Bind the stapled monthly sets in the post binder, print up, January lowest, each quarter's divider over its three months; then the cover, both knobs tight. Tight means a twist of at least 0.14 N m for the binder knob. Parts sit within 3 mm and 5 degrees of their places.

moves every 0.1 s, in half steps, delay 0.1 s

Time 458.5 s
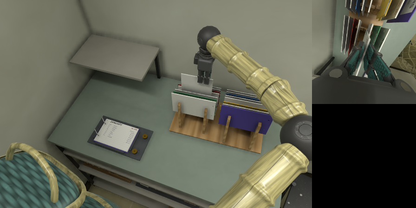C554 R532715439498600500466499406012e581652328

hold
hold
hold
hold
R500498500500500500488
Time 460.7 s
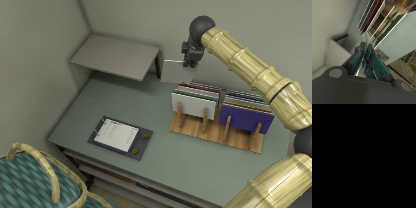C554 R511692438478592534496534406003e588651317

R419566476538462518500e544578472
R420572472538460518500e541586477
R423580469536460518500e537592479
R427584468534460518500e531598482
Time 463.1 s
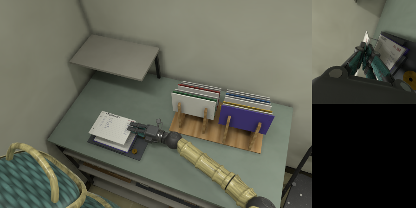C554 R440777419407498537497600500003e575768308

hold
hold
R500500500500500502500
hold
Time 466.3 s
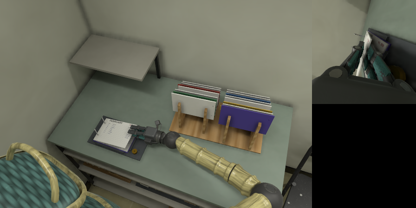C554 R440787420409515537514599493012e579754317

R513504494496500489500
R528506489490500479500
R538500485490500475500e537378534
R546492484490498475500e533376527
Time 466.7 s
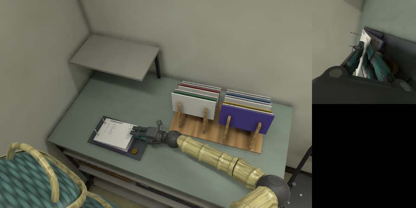C554 R446788417412531536528595487012e585737322

R559462475494498489500e542408486
R572432469500500502500e554458436
R584426461504500511500e559500398
R594434457505502515500e554526379
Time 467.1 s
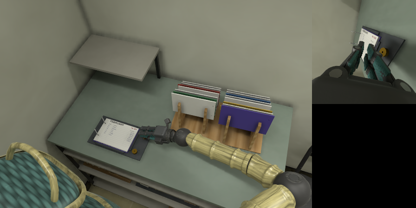C554 R460776410412530536527595487012e596726311

R598444456505502515500
R600446456505502515500
R604448455502504514500
R604448455500506512500
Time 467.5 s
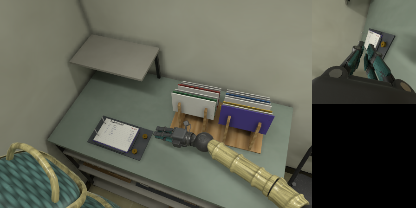C554 R482764400410520540517598489012e605728284

R603444460497508507500e530470393
R601440462496510501500e527452400
R599436464493512495500e524432406
R596432469488514490500e520420415
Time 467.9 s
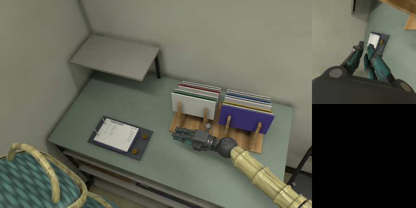C554 R507750390415522547516597483012e611717261

R585436477485514486500
R572440483485514484500
R567444490485516482500
R562446495485518482500
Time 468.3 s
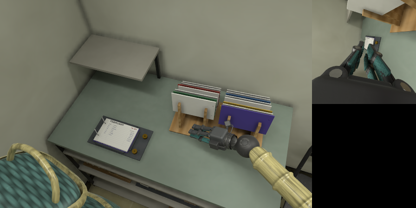C554 R522739387423536552524593471012e613700247

R557448498482518481500
R553450503482518479500
R557448512479522475500e499460494
R561444522477526472500
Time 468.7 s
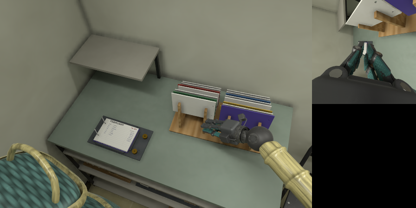C554 R537726388441558557533581452012e613690242

R561446534474530470500
R559452546474534468500
R553460558476538468500
R548468567476538470500
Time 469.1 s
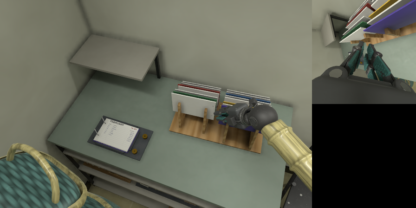C554 R550716398472578555534562429012e613678252

R541478572476538470500e483438609
R536490577476540470500e476440618
R530502580476540470500e466436628
R527510583475540472500e455438636
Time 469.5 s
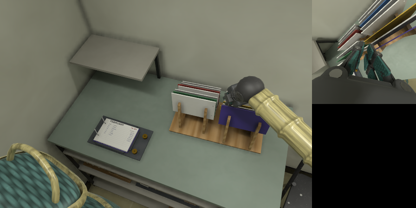C554 R558715412501589545523544413012e608664277

R523520581473540472500e445446640
R520532580473540474500e436458643
R518540580473540474500e428470645
R516548578473540474500e419484648
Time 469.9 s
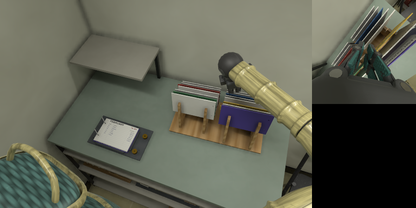C554 R564721431531593518497520402012e595655307

R514556577473540476500e412500646
R511564573472538479500e407518640
R507568562474532480500e410532626
R503568552481526483500e421540603
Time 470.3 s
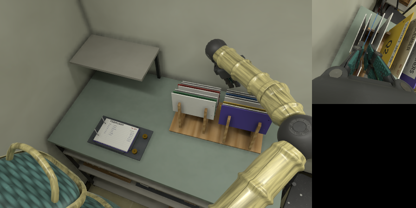C554 R568734446546588490472503404012e577657336

R500560535488518488500e444542573
R497550519493510493500e467538544
R495534507496504499500e484524523
R496516503
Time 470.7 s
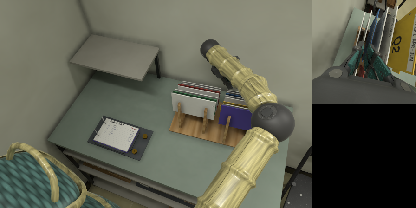C554 R568742450549585481465499406012e568664347

hold
hold
hold
hold
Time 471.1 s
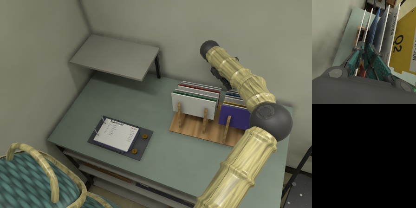C554 R568743450549585482465499406012e568665347

R498520502
R497542505
R494554503
R496552501e501530506
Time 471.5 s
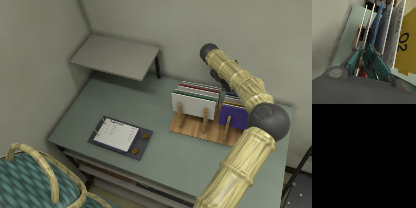C554 R567750451549585481465499406012e567668349

R500550498e503532506
R502542498e501524506
R498526500500498500500
hold
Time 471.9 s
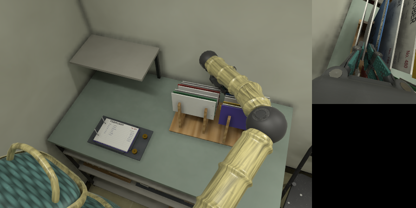C554 R567760451549585482466499406012e567673350

hold
hold
R500498498500500500488
R500500500
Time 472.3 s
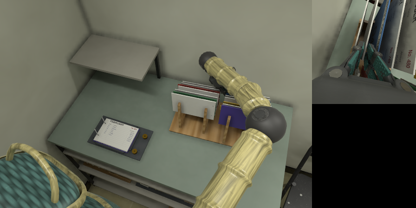C554 R567759451549585482466499406012e567673350

hold
hold
hold
hold
R504472497503500504500
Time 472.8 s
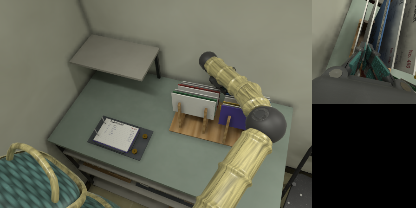C554 R567759451548586482466499406003e567673350

R509442496504500509500e520472476
R517412493505500515500e530466464
R519396493507502519500e533460458
R515388493509502527500e536460451
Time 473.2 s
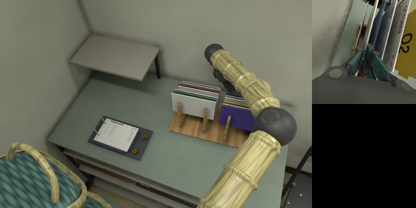C554 R571739450536592487466500406003e573666343

R507394495510500535500e538470449
R505410493513500540500e542486448
R507428493516502546500e547504445
R522448488517502550500e553522442
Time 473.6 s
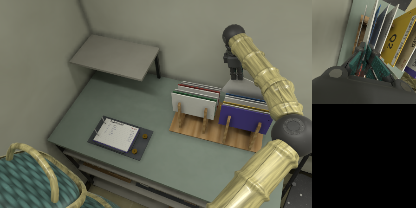C554 R572722448510599496466499406003e582662331

R538464483517500550500e554532438
R545474480517500550500e551540442
R545480478517502550500e547548445
R547496478517502550500e543558446
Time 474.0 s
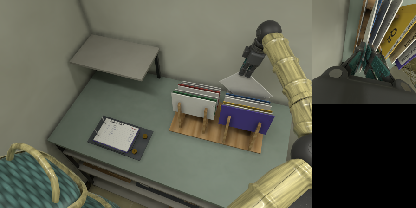C554 R582715443467594511466499406003e593670318

R550512475517500550500e538564453
R552522474517500548500e533570456
R551526477516502546500
R545534480516502542500
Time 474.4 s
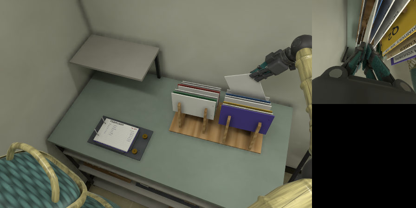C554 R594719438437574523465499406003e601685309

R542540482513500538500
R536542486512500532500
R532540488511500528500
R521534490505500519500
